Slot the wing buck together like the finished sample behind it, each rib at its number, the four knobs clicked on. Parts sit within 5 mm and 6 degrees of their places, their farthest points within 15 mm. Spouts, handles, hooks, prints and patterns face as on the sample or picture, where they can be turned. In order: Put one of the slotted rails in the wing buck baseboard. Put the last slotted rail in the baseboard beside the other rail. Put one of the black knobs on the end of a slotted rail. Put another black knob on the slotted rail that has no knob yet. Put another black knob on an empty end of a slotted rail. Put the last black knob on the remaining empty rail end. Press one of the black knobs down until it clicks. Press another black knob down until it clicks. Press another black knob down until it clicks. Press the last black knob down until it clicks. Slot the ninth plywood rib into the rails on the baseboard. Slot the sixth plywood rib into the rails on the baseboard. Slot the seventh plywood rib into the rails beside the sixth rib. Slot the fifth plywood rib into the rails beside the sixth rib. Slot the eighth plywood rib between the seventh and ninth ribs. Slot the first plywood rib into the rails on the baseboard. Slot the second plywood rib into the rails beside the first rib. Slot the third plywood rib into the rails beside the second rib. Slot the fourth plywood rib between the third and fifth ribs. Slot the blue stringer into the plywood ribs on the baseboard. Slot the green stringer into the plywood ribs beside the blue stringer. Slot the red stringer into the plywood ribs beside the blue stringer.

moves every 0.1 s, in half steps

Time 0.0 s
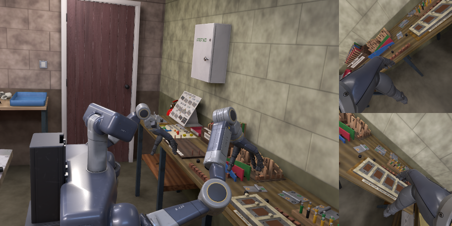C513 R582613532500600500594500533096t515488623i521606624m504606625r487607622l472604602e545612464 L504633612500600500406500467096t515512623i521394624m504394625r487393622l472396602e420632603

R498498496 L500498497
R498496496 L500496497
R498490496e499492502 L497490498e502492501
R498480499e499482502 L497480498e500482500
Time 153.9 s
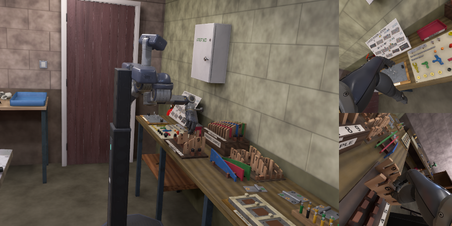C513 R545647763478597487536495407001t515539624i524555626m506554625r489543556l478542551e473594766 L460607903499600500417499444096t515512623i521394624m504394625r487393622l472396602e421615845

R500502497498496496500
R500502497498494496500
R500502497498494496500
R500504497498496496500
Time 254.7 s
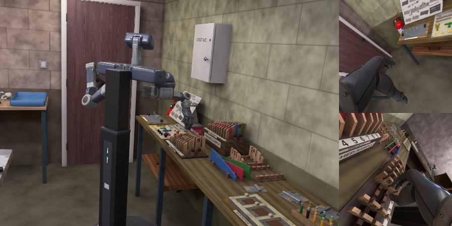C513 R544645785484597483543492410018t515531625i523563625m507563626r490540566l479539559e469586786 L364607878499600500457499410096t515512623i521394624m504394625r487393622l472396602e359615809

R575496423500470500500e507514500
R575502423500468500500e512516501
R573504422499468502500e519516504
R573502422500468500500e527510508
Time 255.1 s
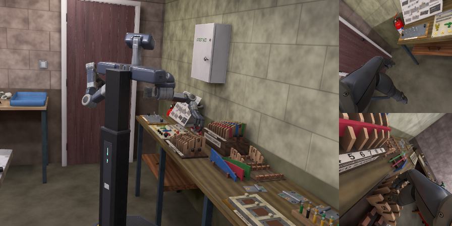C513 R560644768487597480563492422018t515531625i523563625m507563626r490540566l479539559e472589787 L364607878499600500457499410096t515512623i521394624m504394625r487393622l472396602e359615809

R575502423500468500500e533508510
R575502423500466500500e542504511
R575506423500466500500e552498514
R575508426501464498500e564490515
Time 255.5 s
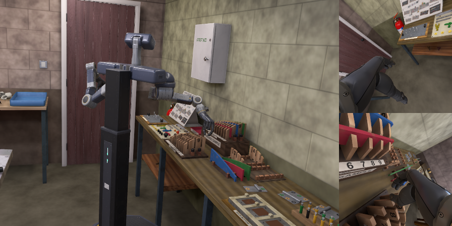C513 R576645752491597477580493441018t515531625i523563625m507563626r490540566l479539559e482589790 L364607878499600500457499410096t515512623i521394624m504394625r487393622l472396602e359615809

R574508428501462498500e575474516
R571506431500462500500
R569508434500464500500
R565510439501464498500
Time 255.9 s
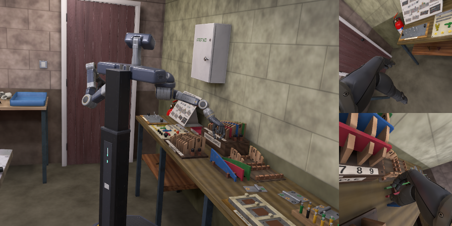C513 R592646737497597475594494465018t515531625i523563625m507563626r490540566l479539559e502582792 L364607878499600500457499410096t515512623i521394624m504394625r487393622l472396602e359615809

R560510443501464498500
R557510447500464497500
R552512454500462497500
R549512461500460497500
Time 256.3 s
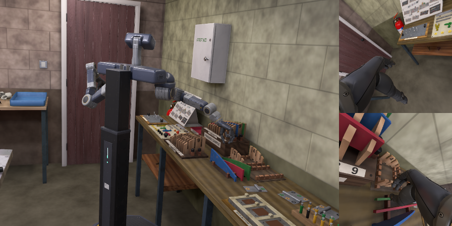C513 R604648726505597474599493491018t515531625i523563625m507563626r490540566l479539559e519588788 L364607878499600500457499410096t515512623i521394624m504394625r487393622l472396602e359615809

R546512465500462500500e561558461
R545514463500462500500e565546456
R542514464500464500500e563540452
R537514468500468500500e555532453
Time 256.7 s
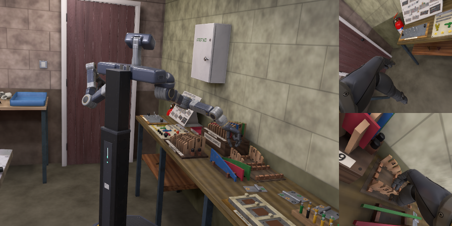C513 R615651718511596476598494520018t515531625i523563625m507563626r490540566l479539559e533599779 L364607878499600500457499410096t515512623i521394624m504394625r487393622l472396602e359615809

R530514473501474498500e547522457
R519518482501482498500
R509522492
R504514495500498500500
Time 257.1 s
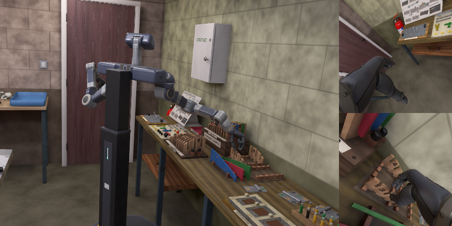C513 R619655715515596478594493533018t515531625i523563625m507563626r490540566l479539559e540604772 L364607878499600500457499410096t515512623i521394624m504394625r487393622l472396602e359615809

R500504497
hold
hold
hold
R500512497
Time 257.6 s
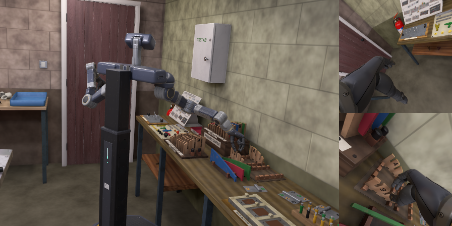C513 R619656715515596478594493533018t515531625i523563625m507563626r490540566l479539559e540604772 L364607878499600500457499410096t515512623i521394624m504394625r487393622l472396602e359615809

R501524496498500499500
R501528496
R500524497
R500514497
